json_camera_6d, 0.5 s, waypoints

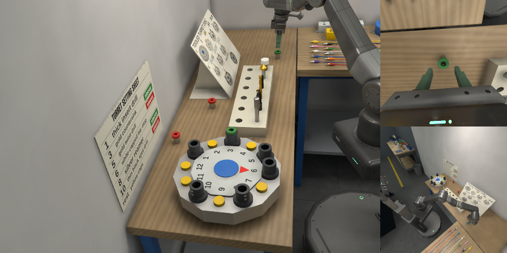R 439 -418 1799, 3 79 61, -21 60 -77, 52. Base. Camera 895, -13 -79 -60
{"arm": {"position": [0.439, -0.418, 1.799], "rotation": [0.978, 0.104, -0.181, -0.207, 0.600, -0.773], "gripper": 0.052}, "base": [0.000, 0.000, 0.000]}

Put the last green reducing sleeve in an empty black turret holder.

{"arm": {"position": [0.439, -0.409, 1.805], "rotation": [0.964, 0.035, -0.262, -0.228, 0.613, -0.756], "gripper": 0.052}, "base": [0.000, 0.000, 0.000]}
